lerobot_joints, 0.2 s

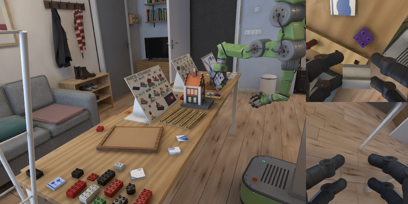R joints 80 -39 52 22 112 -66 -70, 322 -364 636, 88 -22 -42, 5 -84 55, 29, tips 18 -23 147, 18 22 147, -18 22 147, -18 -22 147. L joints -29 -15 93 15 31 -113 100, 475 11 866, 6 10 -99, -82 -56 -10, 34, tips 18 25 147, 18 -25 147, -18 -27 147, -18 26 146. Torso joints 713. Base. Camera -82 1417 1278, 61 -72 -34, -78 -63 -7
{"right_j1.pos": 79.9, "right_j2.pos": -39.0, "right_j3.pos": 51.7, "right_j4.pos": 22.3, "right_j5.pos": 112.4, "right_j6.pos": -66.0, "right_j7.pos": -69.9, "right_grip.pos": 23, "right_thumb_x.pos": 18.4, "right_thumb_y.pos": -23.0, "right_thumb_z.pos": 146.5, "right_index_x.pos": 18.4, "right_index_y.pos": 22.4, "right_index_z.pos": 146.6, "right_middle_x.pos": -18.4, "right_middle_y.pos": 22.4, "right_middle_z.pos": 146.6, "right_ring_x.pos": -18.4, "right_ring_y.pos": -22.4, "right_ring_z.pos": 146.6, "left_j1.pos": -29.0, "left_j2.pos": -15.5, "left_j3.pos": 93.3, "left_j4.pos": 15.1, "left_j5.pos": 30.7, "left_j6.pos": -113.3, "left_j7.pos": 100.5, "left_grip.pos": 27, "left_thumb_x.pos": 18.3, "left_thumb_y.pos": 25.1, "left_thumb_z.pos": 146.6, "left_index_x.pos": 18.4, "left_index_y.pos": -25.2, "left_index_z.pos": 146.5, "left_middle_x.pos": -18.4, "left_middle_y.pos": -26.5, "left_middle_z.pos": 147.1, "left_ring_x.pos": -18.4, "left_ring_y.pos": 25.8, "left_ring_z.pos": 146.5, "t1.pos": 712.7, "forward.pos": 0.0, "left.pos": 0.0, "turn_left.pos": 0.0}

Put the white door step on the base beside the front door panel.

{"right_j1.pos": 79.8, "right_j2.pos": -38.9, "right_j3.pos": 51.7, "right_j4.pos": 22.3, "right_j5.pos": 112.4, "right_j6.pos": -65.8, "right_j7.pos": -69.9, "right_grip.pos": 24, "right_thumb_x.pos": 18.4, "right_thumb_y.pos": -22.9, "right_thumb_z.pos": 146.6, "right_index_x.pos": 18.4, "right_index_y.pos": 22.7, "right_index_z.pos": 146.7, "right_middle_x.pos": -18.4, "right_middle_y.pos": 22.7, "right_middle_z.pos": 146.7, "right_ring_x.pos": -18.4, "right_ring_y.pos": -22.8, "right_ring_z.pos": 146.7, "left_j1.pos": -28.7, "left_j2.pos": -23.5, "left_j3.pos": 96.0, "left_j4.pos": 21.6, "left_j5.pos": 28.1, "left_j6.pos": -114.1, "left_j7.pos": 78.2, "left_grip.pos": 28, "left_thumb_x.pos": 18.3, "left_thumb_y.pos": 25.5, "left_thumb_z.pos": 146.3, "left_index_x.pos": 18.4, "left_index_y.pos": -25.5, "left_index_z.pos": 146.6, "left_middle_x.pos": -18.4, "left_middle_y.pos": -20.3, "left_middle_z.pos": 145.9, "left_ring_x.pos": -18.4, "left_ring_y.pos": 20.4, "left_ring_z.pos": 145.1, "t1.pos": 712.7, "forward.pos": 0.0, "left.pos": 0.2, "turn_left.pos": 0.0}
